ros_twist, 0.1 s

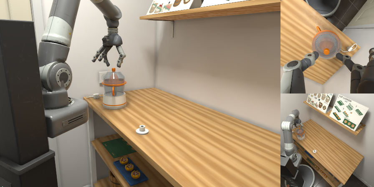R 585 117 271, 0 2 -100, -6 100 2, 54, tips 0 -39 176, 30 124 157, 0 38 178, -30 124 158. Camera -436 -673 434, 83 49 -26, 51 -86 1

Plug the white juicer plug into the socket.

twist: {linear: {x: 0.064, y: 0.132, z: 0.039}, angular: {x: 0.10, y: 0.07, z: 0.52}}
gripper: {position: 0.062}
thumb: {thumb_x: 0.000, thumb_y: 0.000, thumb_z: 0.000}
index: {index_x: 0.000, index_y: 0.000, index_z: 0.000}
middle: {middle_x: 0.000, middle_y: 0.000, middle_z: 0.000}
ring: {ring_x: 0.000, ring_y: 0.000, ring_z: 0.000}
